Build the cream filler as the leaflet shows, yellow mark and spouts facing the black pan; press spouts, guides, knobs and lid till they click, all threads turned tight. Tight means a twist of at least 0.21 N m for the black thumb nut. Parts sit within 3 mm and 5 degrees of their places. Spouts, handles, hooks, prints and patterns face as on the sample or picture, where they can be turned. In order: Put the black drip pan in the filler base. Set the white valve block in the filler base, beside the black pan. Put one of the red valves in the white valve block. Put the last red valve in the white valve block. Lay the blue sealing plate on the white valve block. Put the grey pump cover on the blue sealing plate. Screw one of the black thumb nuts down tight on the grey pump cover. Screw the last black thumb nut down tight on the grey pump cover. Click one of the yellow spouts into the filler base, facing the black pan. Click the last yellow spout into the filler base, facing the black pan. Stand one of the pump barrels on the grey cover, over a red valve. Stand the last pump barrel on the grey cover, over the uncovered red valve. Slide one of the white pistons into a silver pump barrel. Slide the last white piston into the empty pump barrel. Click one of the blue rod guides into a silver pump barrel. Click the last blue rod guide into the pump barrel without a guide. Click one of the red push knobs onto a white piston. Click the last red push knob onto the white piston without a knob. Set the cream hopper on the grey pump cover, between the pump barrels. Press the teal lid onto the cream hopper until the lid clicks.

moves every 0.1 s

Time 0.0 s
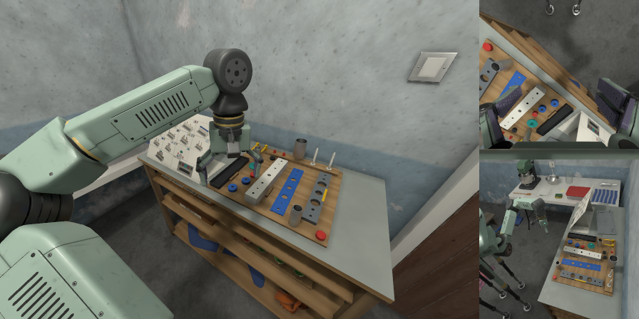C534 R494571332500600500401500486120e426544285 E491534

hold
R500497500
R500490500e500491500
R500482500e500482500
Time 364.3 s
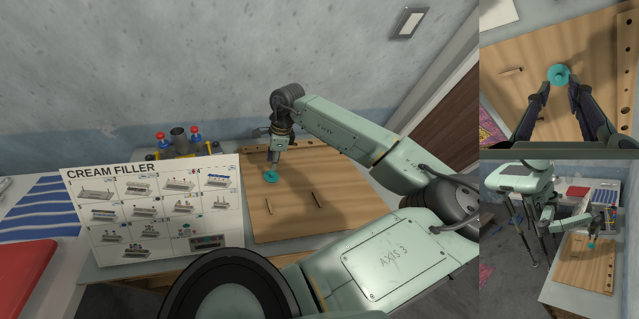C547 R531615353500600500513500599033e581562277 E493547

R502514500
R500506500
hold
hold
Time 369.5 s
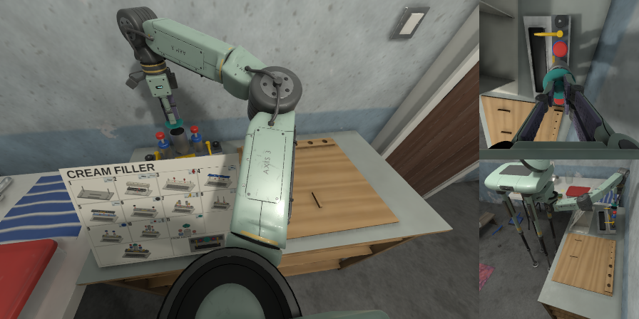C547 R442581374500600500470500596015e516542328 E493547

R500502500500500501500
hold
hold
hold
R500501500
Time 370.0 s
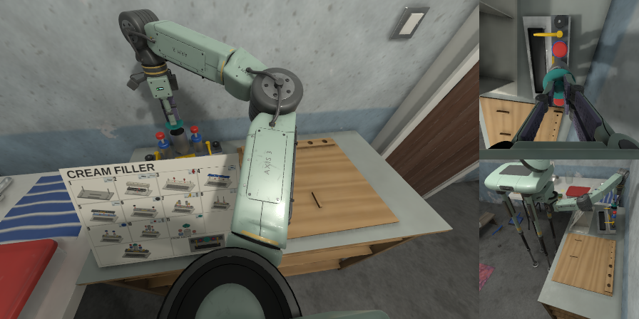C547 R442582374500600500470500596015e516542328 E493547

R500502500
R500503500
R500503501
R500503501
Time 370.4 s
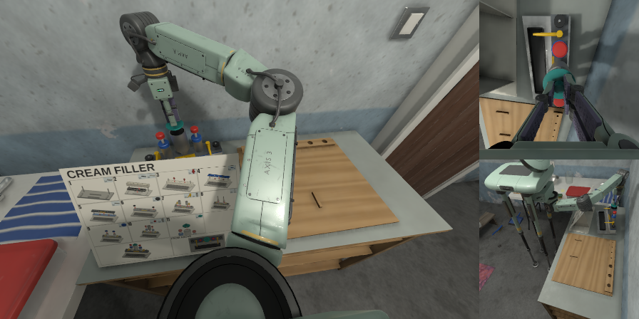C547 R442583374500600500470500596015e517543328 E493547

R500504500
R500505500
R500505500
R500505500
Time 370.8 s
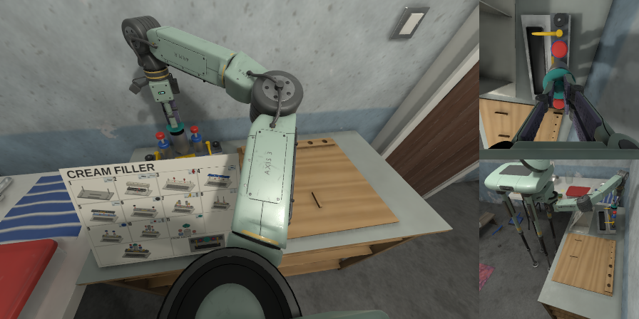C547 R442585374500600500470500596015e517544328 E493547

R500505500
R500505500
R500505500
R500505500
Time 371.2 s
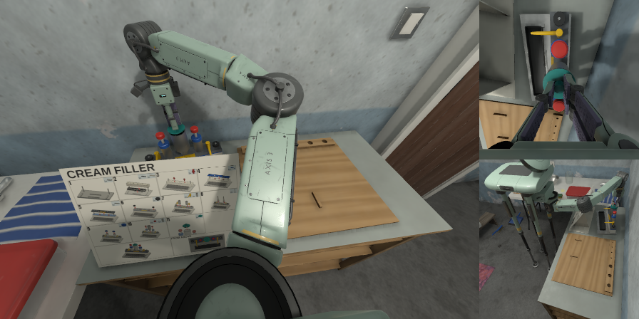C547 R442587374500600500470500596015e518545328 E493547

R500505500
R500505500
R500505500
R500503500
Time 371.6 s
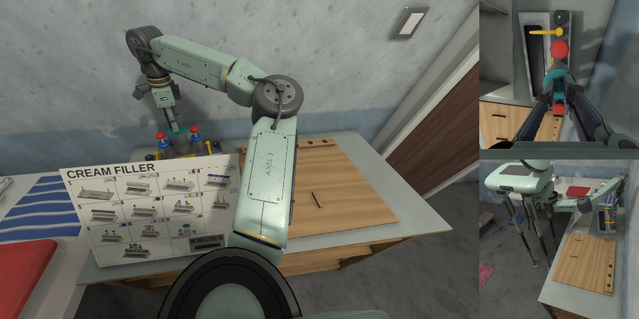C547 R442589374500600500470500596015e518546329 E493547

R500500500
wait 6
R499503500
R499506500
R500509500
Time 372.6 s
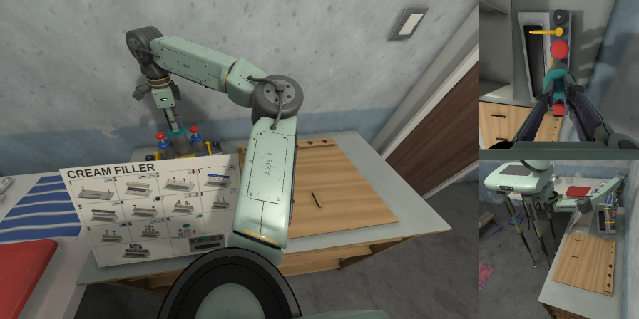C547 R442589374500600500470500596015e518546329 E493547

R500512500
R500514500
R500516500
hold
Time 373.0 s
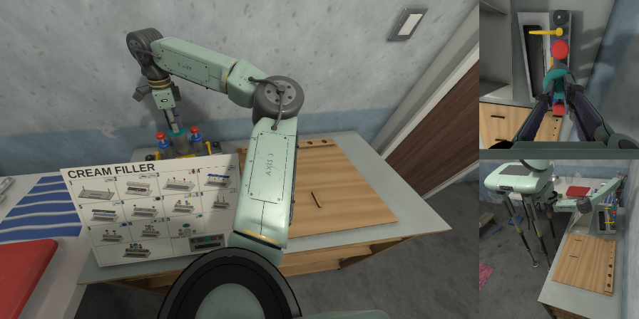C547 R442590374499600501470499596015e518546329 E493547

R500516501
hold
R500516501499500499500
hold
R500512501
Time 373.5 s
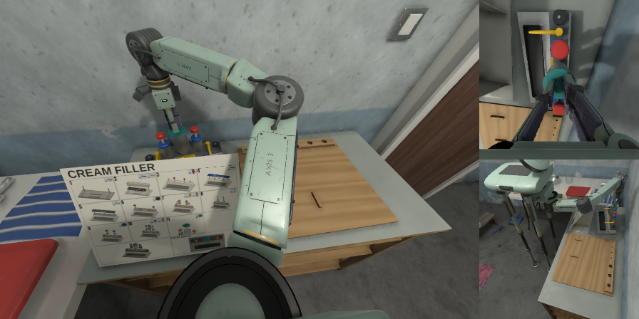C547 R442590375499600501470499595015e518546329 E493547

R500508501
R500504500
R500501500499500500510
hold
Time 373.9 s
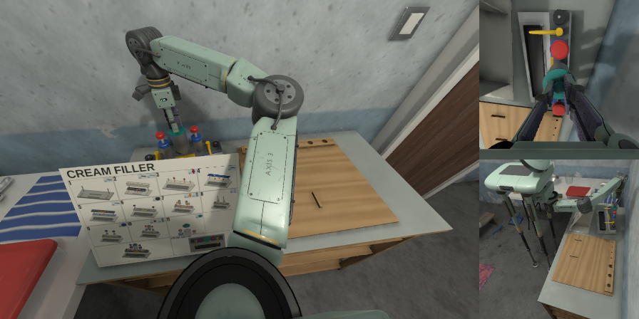C547 R442590374500600500470500596019e518546329 E493547

R500500500
hold
hold
hold
R500494500
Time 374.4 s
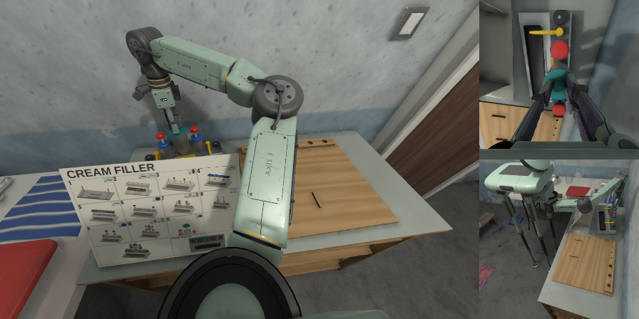C547 R442590374500600500470500596025e518546329 E493547

R500487500
R500478500
R500471500
R500470500
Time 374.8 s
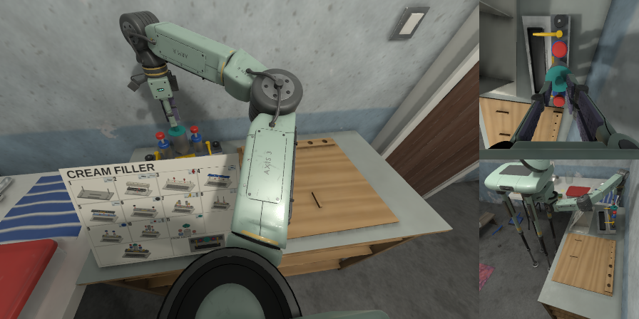C547 R442580374500600500470500595025e516542328 E493547

R500476500
R500483500
R500490500
R500496500
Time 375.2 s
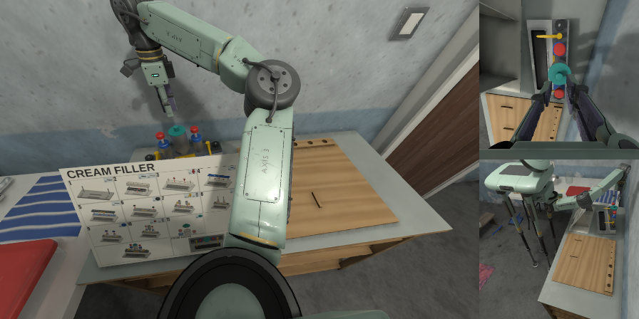C547 R442572374500600500470500595025e514539327 E493547

hold
hold
hold
hold
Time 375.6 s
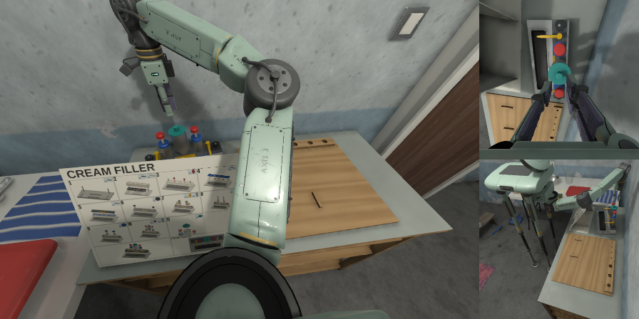C547 R442572374500600500470500596025e514539326 E493547

hold
hold
hold
hold
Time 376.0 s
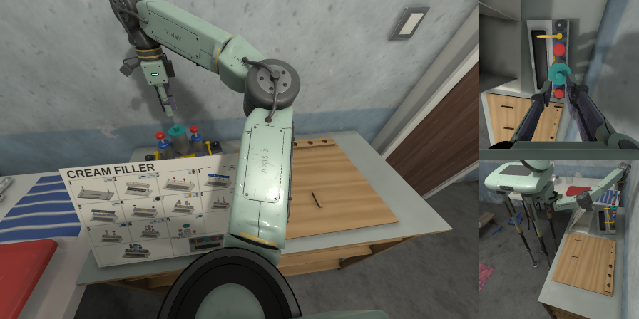C547 R442572374500600500470500596025e514539326 E493547

done
